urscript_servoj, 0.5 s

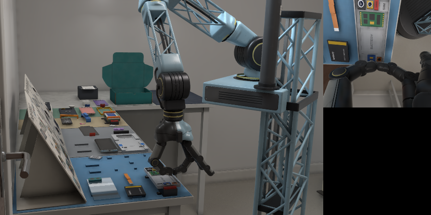R joints -46 56 50 117 -66 43 -90, 102 564 862, -2 -2 -100, -66 -75 3, 0, tips 0 -12 157, 30 111 168, 0 8 160, -30 114 166. Torso joints 572. Base. Camera -504 1652 1336, 50 -84 -21, -85 -52 3
servoj([-0.8037, 0.9820, 0.8662, 2.0404, -1.1454, 0.7466, -1.5707])
rq_move(255)
set_thumb([0.000, -0.012, 0.157])
set_index([0.030, 0.111, 0.168])
set_middle([0.000, 0.008, 0.160])
set_ring([-0.030, 0.114, 0.166])
set_torso([0.572])
set_base([0.000, 0.000, 0.0000])

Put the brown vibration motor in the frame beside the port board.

servoj([-0.8039, 0.9830, 0.8660, 2.0394, -1.1449, 0.7477, -1.5718])
rq_move(48)
set_thumb([0.000, -0.084, 0.179])
set_index([0.030, 0.123, 0.158])
set_middle([0.000, 0.081, 0.181])
set_ring([-0.030, 0.122, 0.160])
set_base([0.000, 0.000, 0.0001])
